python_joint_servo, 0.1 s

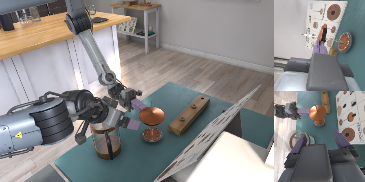R joints 0 29 -51 113 -34 -36 21, 276 55 214, 19 68 -71, 97 -26 0, 94. L joints -28 26 -23 67 7 61 -74, 268 247 118, 86 -51 5, 4 -3 -100, 5. Torso joints 671. Base. Camera 528 -390 636, -34 77 -53, 93 37 -6
right.servo_j([0.008, 0.504, -0.891, 1.969, -0.595, -0.635, 0.367])
right.gripper.move(0.094)
left.servo_j([-0.485, 0.456, -0.410, 1.172, 0.121, 1.071, -1.294])
left.gripper.move(0.005)
torso.move(0.671)
base.move(0.000, 0.000, 0.000)

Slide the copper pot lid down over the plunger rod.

right.servo_j([0.008, 0.504, -0.891, 1.968, -0.595, -0.634, 0.367])
left.servo_j([-0.414, 0.429, -0.451, 1.038, 0.107, 1.049, -1.304])
left.gripper.move(0.000)
